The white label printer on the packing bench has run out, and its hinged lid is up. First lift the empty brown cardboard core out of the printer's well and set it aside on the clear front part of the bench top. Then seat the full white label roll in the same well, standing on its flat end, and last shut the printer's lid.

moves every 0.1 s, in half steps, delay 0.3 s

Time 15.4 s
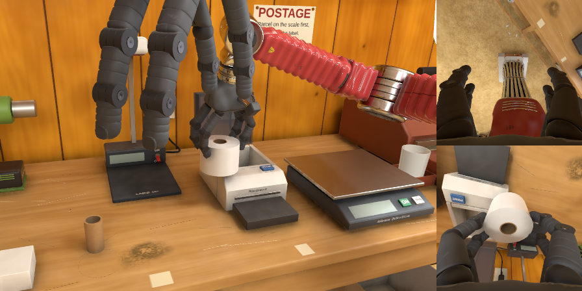C521 R506571443488598518416500446070t519455647i518542647m482541647r482457647e589541438 L495518325500600500544500590126t518574647i518426647m482426647r482574647e487480247

R533500573500518500500
R526498560501516499500
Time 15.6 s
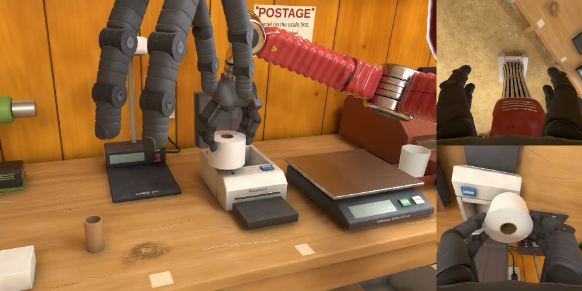C521 R510572453490598519411500454070t519455647i518542647m482541647r482457647e592540439 L495518325500600500544500590126t518574647i518426647m482426647r482574647e487480247

R518498540503512500500
R509496519
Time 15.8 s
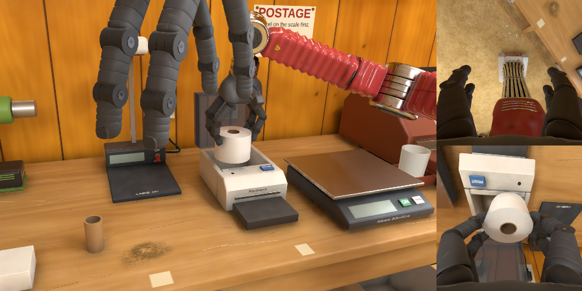C521 R514572462491598520408500461070t519455647i518541647m482541647r482457647e596540440 L495518325500600500544500590126t518574647i518426647m482426647r482574647e487480247

hold
R501494499500500500500
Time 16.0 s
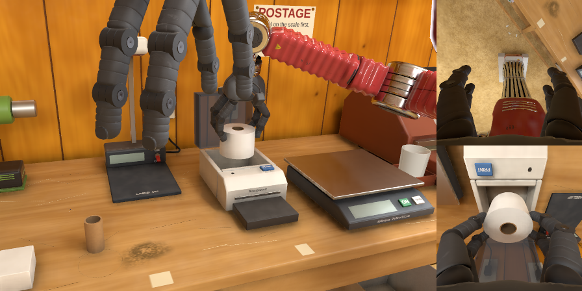C521 R516573468493598521406500466070t519455647i518541647m482541647r482457647e597539440 L495518325500600500544500590126t518574647i518426647m482426647r482574647e487480247

hold
R503500500
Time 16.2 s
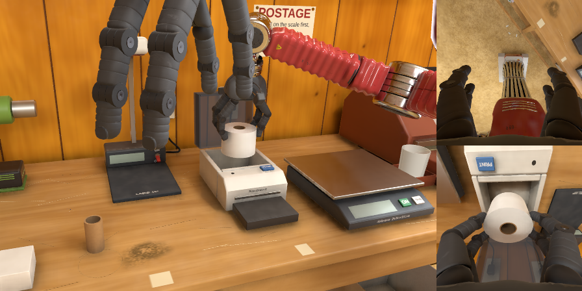C521 R517573469493597521405500467070t519455647i518541647m482541647r482457647e598539440 L495518325500600500544500590126t518574647i518426647m482426647r482574647e487480247

R501518499
R503540497
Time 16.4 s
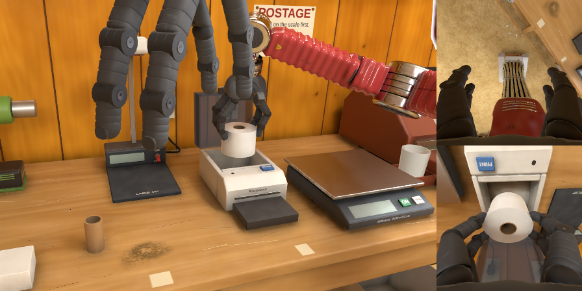C521 R517573469493597521405500467070t519455647i518541647m482541647r482457647e598539440 L495518325500600500544500590126t518574647i518426647m482426647r482574647e487480247

R501556499
R501558499
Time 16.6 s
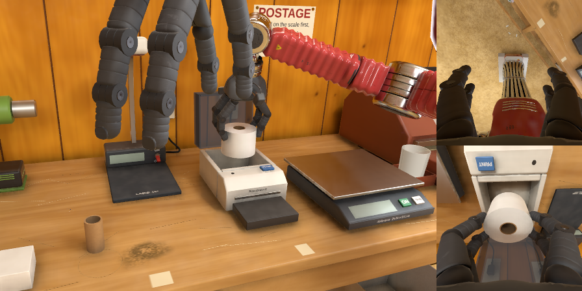C521 R517574470493597521405500467070t519455647i518541647m482541647r482457647e598539440 L495518325500600500544500590126t518574647i518426647m482426647r482574647e487480247

R501546499
R503530497
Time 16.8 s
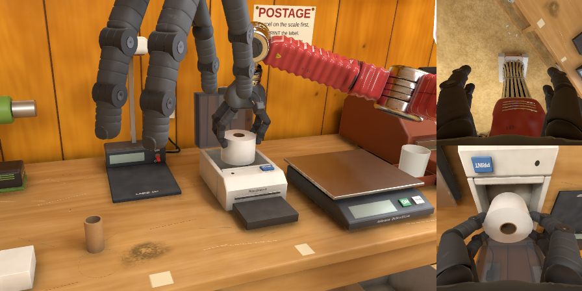C521 R517579469493597521405500467070t519455647i518541647m482541647r482457647e598541440 L495518325500600500544500590126t518574647i518426647m482426647r482574647e487480247

R501518499
R501512499t500506500i500488499m500488499r500514499
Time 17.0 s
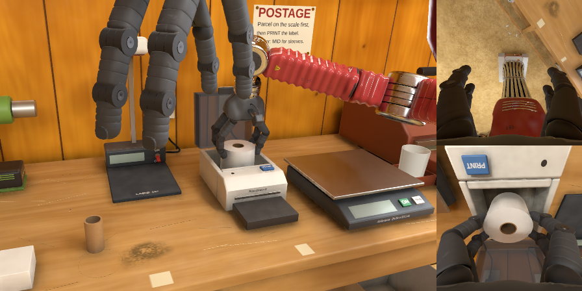C521 R517586469493597521405500467070t519455647i518541647m482541647r482457647e599543440 L495518325500600500544500590126t518574647i518426647m482426647r482574647e487480247

R501506499t500502500i500496500m500496500r500505500
R501500499t500499500i500501500m500501500r500499500
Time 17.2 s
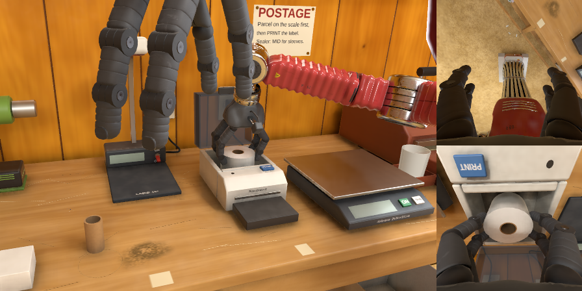C521 R517589469493597521405500467070t519455647i518541647m482541647r482457647e600545440 L495518325500600500544500590126t518574647i518426647m482426647r482574647e487480247

hold
Rt500499500i500501500m500501500
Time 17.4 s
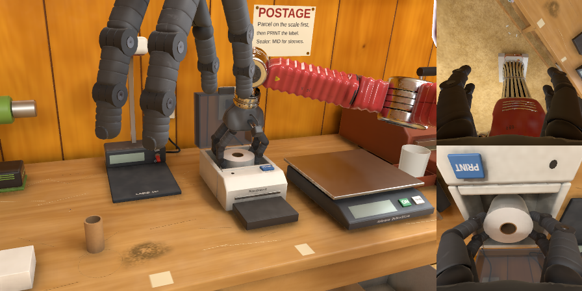C521 R517591469493597521405500467070t519455647i518542647m482541647r482456647e600546440 L495518325500600500544500590126t518574647i518426647m482426647r482574647e487480247

Rt500499500i500501500m500501500r500499500
Rt500497500i500502500m500503500r500498500
